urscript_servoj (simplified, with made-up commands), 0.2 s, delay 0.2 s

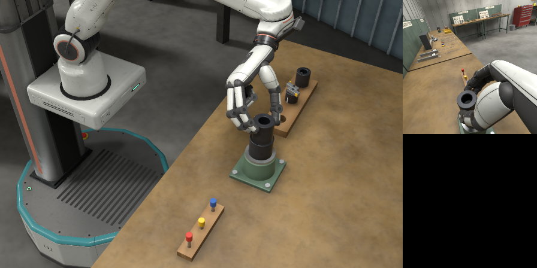R joints -11 29 77 -87 101 131, 739 -101 180, 55 -40 -73, -57 -82 2, 45, tips 21 32 177, 34 98 178, 8 99 178, -15 61 79, -31 60 72. Torso joints 376. Base. Camera 1048 -981 1043, -34 62 -70, 88 48 0
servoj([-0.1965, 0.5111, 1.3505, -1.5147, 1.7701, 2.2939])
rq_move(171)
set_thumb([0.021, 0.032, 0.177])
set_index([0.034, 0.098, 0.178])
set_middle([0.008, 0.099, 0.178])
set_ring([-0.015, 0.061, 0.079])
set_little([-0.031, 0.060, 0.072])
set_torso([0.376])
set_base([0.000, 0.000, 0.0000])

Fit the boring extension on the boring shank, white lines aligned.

servoj([-0.1942, 0.5123, 1.3483, -1.5091, 1.7670, 2.2940])
rq_move(147)
set_thumb([0.022, 0.026, 0.177])
set_index([0.034, 0.105, 0.178])
set_middle([0.008, 0.105, 0.178])
set_ring([-0.015, 0.060, 0.081])
set_little([-0.031, 0.059, 0.074])
set_base([0.000, 0.000, -0.0001])
